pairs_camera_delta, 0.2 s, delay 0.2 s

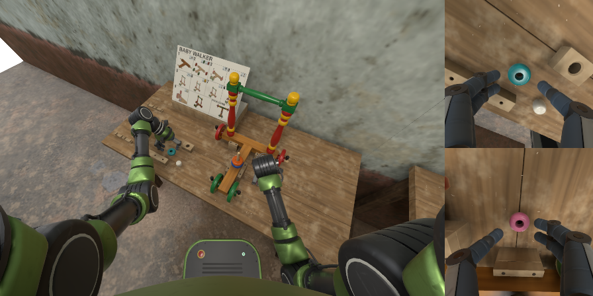R 167 133 852, -1 56 83, -32 79 -53, 47, tips 0 -33 145, 12 31 147, -12 31 146. L -272 -2 938, -3 54 84, 100 4 1, 57, tips 0 38 145, 12 -36 147, -12 -36 147. Base. Head 0 57. Camera 841, 0 -54 -84

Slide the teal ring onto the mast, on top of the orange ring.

R: position x=+0 y=+0 z=+0 grip=-1 thumb thumb_x=+0 thumb_y=+0 thumb_z=+0 index index_x=+0 index_y=+0 index_z=+0 middle middle_x=+0 middle_y=+0 middle_z=+0 | L: position x=+2 y=+14 z=+21 rotation rx=-0.1 ry=+0.3 rz=+0.4 grip=-6 thumb thumb_x=+0 thumb_y=-2 thumb_z=+0 index index_x=+0 index_y=+2 index_z=+0 middle middle_x=+0 middle_y=+2 middle_z=+0 | base forward=+0 left=+0 turn_left=+0.0
